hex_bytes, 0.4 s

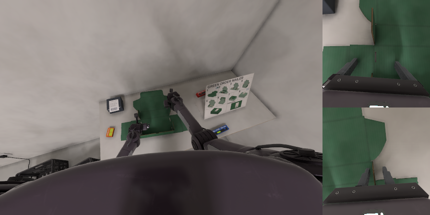R 74 784 473, -2 98 20, 99 0 12, 36. L -162 819 324, -4 88 47, 100 0 9, 110. Base. Head -5 59. Camera 1637, 0 86 52, 100 0 0

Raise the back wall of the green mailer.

7F38028097FC80C802AB77FD8017FC80080080001C800800800800800
